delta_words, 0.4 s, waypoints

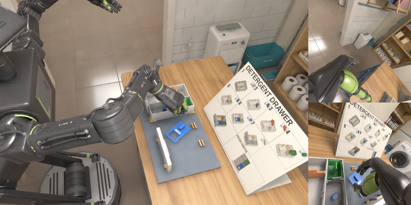R 88 778 597, 12 99 5, 93 -9 -35, 33, tips 15 23 124, 24 71 125, 6 71 126, -10 41 65, -21 38 59. L -190 585 1062, 74 52 -42, -22 -40 -89, 96, tips 15 12 123, 21 -106 124, 4 -106 125, -13 -107 122, -28 -104 102. Base. Camera 892, 0 78 63, 100 0 0

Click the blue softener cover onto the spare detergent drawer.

R right 28 down 15 near 32 tipaway 5 cw 21 tipleft 2t500500500i500501500m500500500r500499500l500500500 L right 0 tipaway 0
